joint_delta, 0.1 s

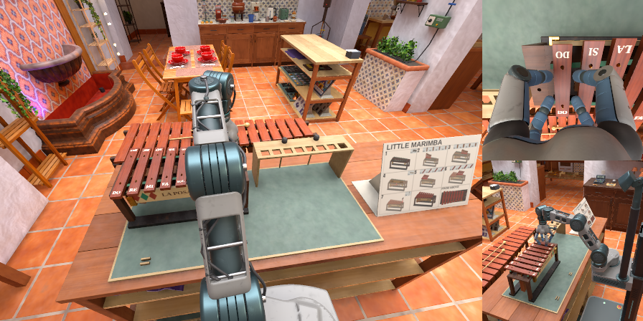R joints -70 68 28 61 28 90 -71, 550 141 248, 0 0 -100, 70 71 0, 56, tips 0 -38 157, 38 0 157, 0 38 157, -37 0 157. Torso joints 586. Base. Head -8 43. Camera 22 152 724, 73 -10 -68, -14 -99 0

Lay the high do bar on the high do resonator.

R605397439560460501539483t500508501i496500500m500491501r504500501 B500500500
